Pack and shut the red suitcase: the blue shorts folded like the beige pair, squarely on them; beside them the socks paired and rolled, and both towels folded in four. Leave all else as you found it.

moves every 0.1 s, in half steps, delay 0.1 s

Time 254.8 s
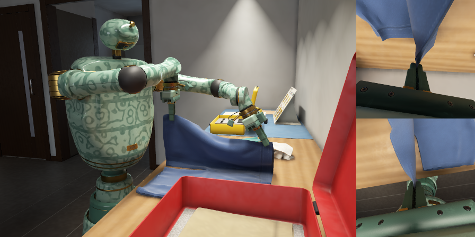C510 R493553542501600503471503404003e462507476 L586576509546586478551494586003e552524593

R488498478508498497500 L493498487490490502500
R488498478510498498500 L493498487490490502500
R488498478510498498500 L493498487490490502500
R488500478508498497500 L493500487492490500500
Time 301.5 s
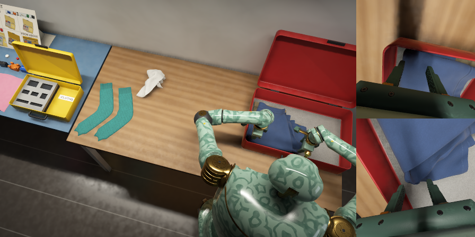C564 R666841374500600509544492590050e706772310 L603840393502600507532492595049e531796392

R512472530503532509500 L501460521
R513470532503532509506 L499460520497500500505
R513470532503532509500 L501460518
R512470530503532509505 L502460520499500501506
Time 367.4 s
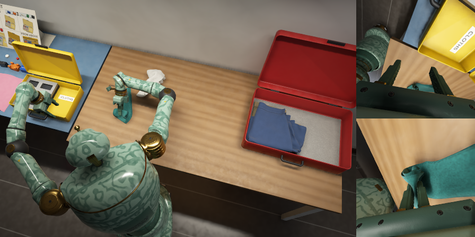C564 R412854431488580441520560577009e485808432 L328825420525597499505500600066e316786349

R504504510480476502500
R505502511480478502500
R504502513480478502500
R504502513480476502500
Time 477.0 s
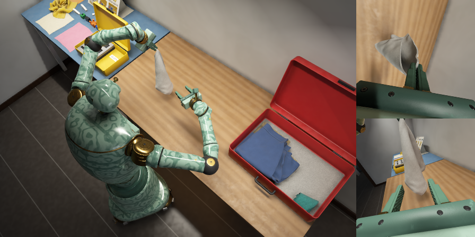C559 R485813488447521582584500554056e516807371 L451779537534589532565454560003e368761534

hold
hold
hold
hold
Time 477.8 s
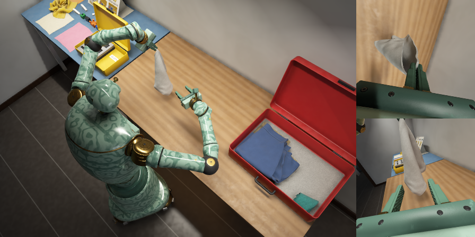C559 R485813488447521582584500554056e516807371 L451779537534589532565454560003e368761534

hold
hold
hold
hold
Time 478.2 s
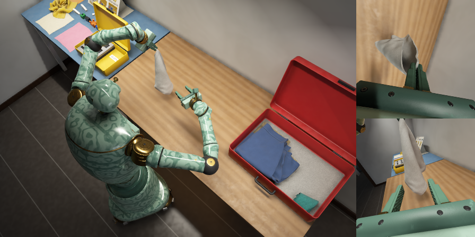C559 R485813488447521582584500554056e516807371 L451779537534589532565454560003e368761534

hold
hold
hold
hold
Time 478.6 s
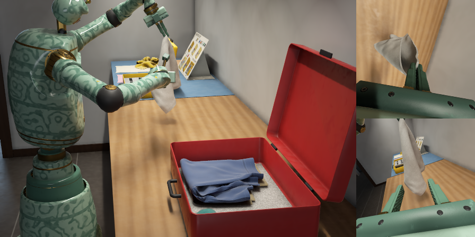C518 R483614759506521598600500494056e439608645 L485580818546589506588454510003e416561864

hold
hold
hold
hold
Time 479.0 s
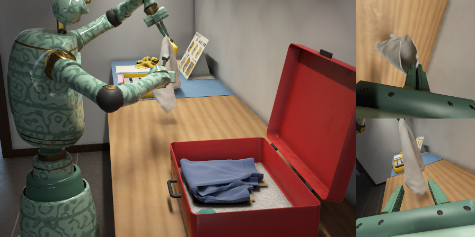C518 R483614759506521598600500494056e439608645 L485580818546589506588454510003e416561864

hold
hold
hold
hold
hold
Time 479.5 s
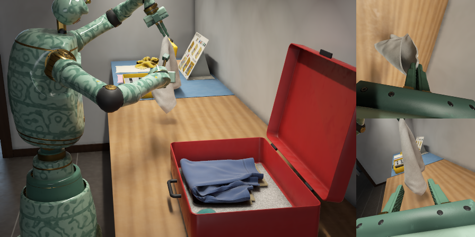C518 R483614759506521598600500494056e439608645 L485580818546589506588454510003e416561864

hold
hold
hold
hold
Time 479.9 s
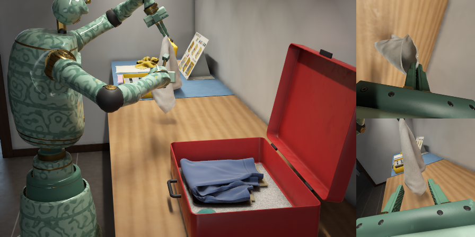C518 R483614759506521598600500494056e439608645 L485580818546589506588454510003e416561864

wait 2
R497502503502504499500 L502498499496492499500
R494504506502506499500 L505498496491482499500
R494504506502506499500 L507496495490480497500
R494504506502508499500 L507496495490480497500
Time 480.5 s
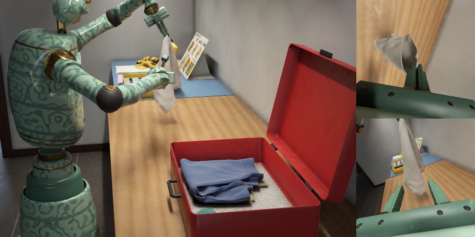C518 R483615759508520598600500491056e438608645 L485580818546589506587454517003e417561864

R494506506502508499500 L508498497489478498500
R494506506502508499500 L508498497489478499500
R494506506502508499500 L508496497489480499500
R494504506502508499500 L507496495490480497500
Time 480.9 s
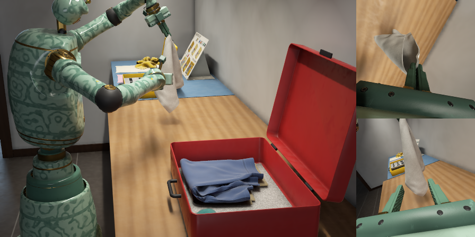C518 R482616761514519597599500486056e438607644 L487579817546588507582454534003e417559862

R494504506502508499500 L505496496490478497500
R494504506504508499500 L505498496489480499500
R494504506504506499500 L507498495489480499500
R494506508502506499500 L508498497489478499500
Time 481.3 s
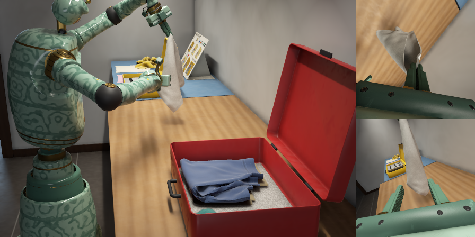C518 R481617762520517596598499480056e438606644 L489579816547588507575456549003e417558861

R494504508502508499500 L508496497489478498500
R492504507502508499500 L507496495489480498500
R492504507502506499500 L505496496491480499500
R494504506503508501500e517442511 L507496495491480499500
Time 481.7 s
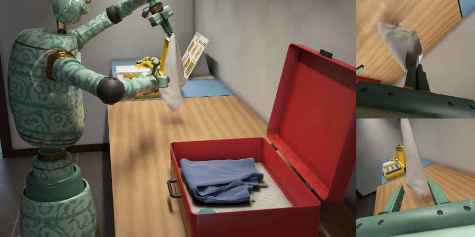C518 R480619764525515596597499474056e440598645 L491579815546588507566460564003e418556859

R495506504503508501500e516450516 L507498495490480497500
R497506503502508499500 L506498498489480498500
R496506506502508499500 L506498498489478499500
R496506506502508499500 L507496495489478499500
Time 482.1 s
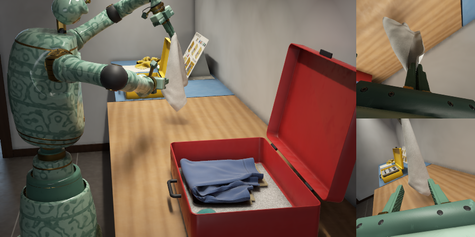C518 R479620765531513594595500469056e443589648 L493578815546588508555464576003e418555857

R496506506500508500500 L507496495490480497500
R494506506499508498500 L507496495490480497500
R494506506502508499500 L508498497489480499500
R496506506504508499500 L507498495489480499500
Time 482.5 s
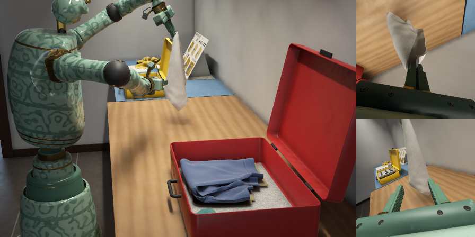C518 R478621767536512592593500464056e446587650 L494578814546588509542470586003e419553855

R496506506502508499500 L507496495489478498500
R494504506502508499500 L505496496490478497500
R494504506502508499500 L506496498491480499500
R494506506502508499500e512502517 L508498497489480499500
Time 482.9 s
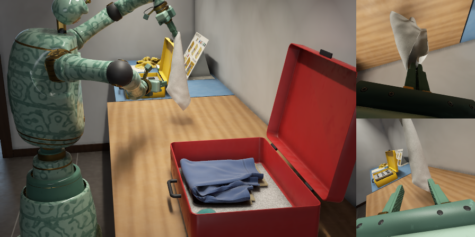C518 R477622768542510590591500458056e448587653 L496578813546588509527476593003e419552853

R493506509502508499500e515498520 L507498495489478498500
R492508513500508500503e516502522 L508498497489478498500
R493508515500508500500e517506524 L508496497489480498500
R493508515500508500495 L507498495489480498500
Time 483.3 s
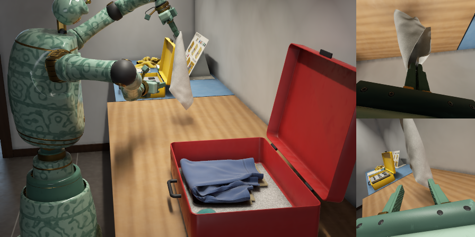C518 R476624770547509588588500453059e451588657 L498577813545589509512484598003e420551851

R494510515500508500500 L509498495489478498500
R493508515500508500500 L509498495489478498500
R493508515500508500500 L507498495489478498500
R493508515500508500500 L505496496490480497500
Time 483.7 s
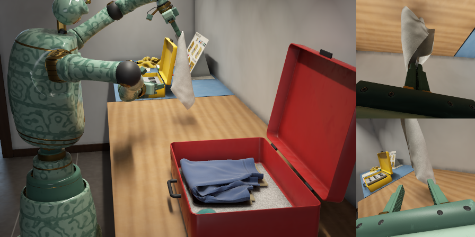C518 R475626774552509585585500448054e454590662 L500577812545589509496492600003e421551849

R493510515498508501500 L507496495489480498500
R493510515498506501503 L508498497489478498500
R493510515500508500500 L508498497489478498500
R493508515499508498497 L507498495489480498500
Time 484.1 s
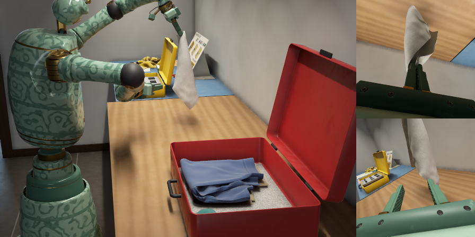C518 R473628777556509582582500443055e457593668 L502577811545589509480500598003e421550847

R493508515499508498500 L507496495489480498500
R492508513500508500500 L507496495489478498500
R492508513500508500500 L509498497489478498500
R493508515500508500500 L509498497489480498500
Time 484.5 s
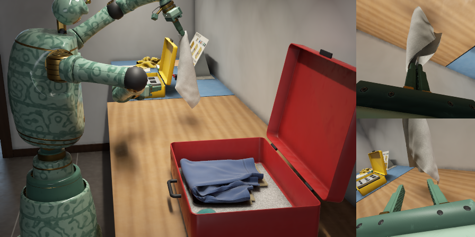C518 R472630780562509578579500438052e459598674 L504577810546589509465509593003e422549844

R493510515500508500500 L507498495489480498500
R491508516500508500500 L507498495489478498500
R493508515500508500503 L507498495489478498500
R494508515500508500500 L507498495489478498500
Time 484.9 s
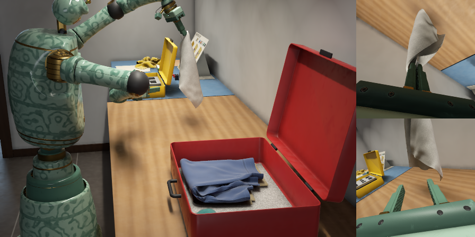C518 R470632784566509574575500434052e460603680 L506577809546589509451517586003e423549842

R493508515500508500500 L508498497490478497500
R492508513502508499495e502522529 L508498497490480497500
R493508515501508497500 L507496495489480498500
R493510515499508498500 L507496495489478498500
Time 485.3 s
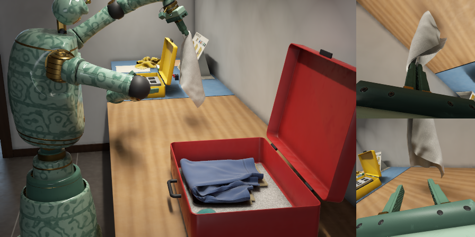C518 R469634787570509570571500429051e460608686 L508576809546588509439524575003e423549839

R493508515500508500500 L509498495489478498500
R492508513500506500500 L507498495489480498500
R494504508500504500500 L504498499493488498500
L500498500
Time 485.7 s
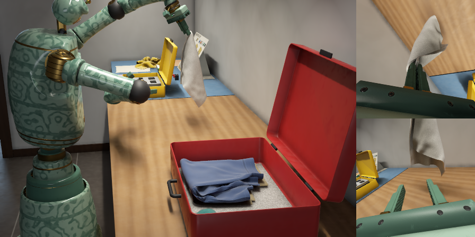C518 R468636790574509566567500425050e459614692 L510576808546588509428531562003e424549837

hold
hold
hold
hold
